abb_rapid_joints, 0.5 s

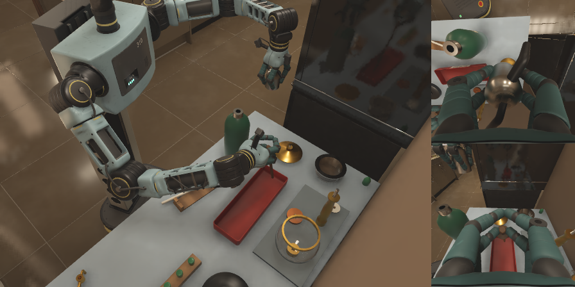R joints 38 20 -16 84 83 -73 38, 598 -67 299, 29 88 -38, 95 -31 0, 0, tips 19 -4 131, 19 9 131, -19 11 131, -19 -13 131. L joints 96 37 -81 81 -87 103 112, 537 186 333, 0 0 -100, 40 91 0, 28, tips 19 23 130, 19 -22 130, -19 -22 130, -19 22 130. Torso joints 711. Base. Camera 677 -713 1041, -24 60 -76, 93 36 0
T_ROB_R: MoveAbsJ [38.3,19.6,-16.3,84.0,82.7,-73.4,37.9], vmax, fine, tool0;
T_ROB_R: g_MoveTo 0.0;
T_ROB_R: Set_thumb [18.5,-4.1,131.4];
T_ROB_R: Set_index [18.6,9.0,131.2];
T_ROB_R: Set_middle [-18.6,11.5,130.9];
T_ROB_R: Set_ring [-18.6,-13.3,131.2];
T_ROB_L: MoveAbsJ [95.7,36.5,-81.4,81.5,-87.3,102.6,111.7], vmax, fine, tool0;
T_ROB_L: g_MoveTo 28.0;
T_ROB_L: Set_thumb [19.3,22.6,130.1];
T_ROB_L: Set_index [18.6,-21.6,129.8];
T_ROB_L: Set_middle [-18.6,-21.7,130.0];
T_ROB_L: Set_ring [-18.6,21.7,129.7];
Set_torso [711.4];
Set_base [0.0,0.0,0.0];

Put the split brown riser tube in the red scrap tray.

T_ROB_R: MoveAbsJ [32.7,21.8,-14.5,81.4,85.5,-74.4,29.0], vmax, fine, tool0;
T_ROB_R: g_MoveTo 0.5;
T_ROB_R: Set_thumb [18.5,-1.4,130.7];
T_ROB_R: Set_index [18.6,5.2,129.8];
T_ROB_R: Set_middle [-18.6,7.7,129.4];
T_ROB_R: Set_ring [-18.6,-9.3,129.9];
T_ROB_L: MoveAbsJ [95.8,36.5,-81.4,81.5,-87.3,102.7,111.8], vmax, fine, tool0;
T_ROB_L: g_MoveTo 12.8;
T_ROB_L: Set_thumb [17.4,-3.7,119.7];
T_ROB_L: Set_index [24.6,19.4,101.8];
T_ROB_L: Set_middle [-12.6,18.3,105.0];
T_ROB_L: Set_ring [-12.6,-19.3,102.7];
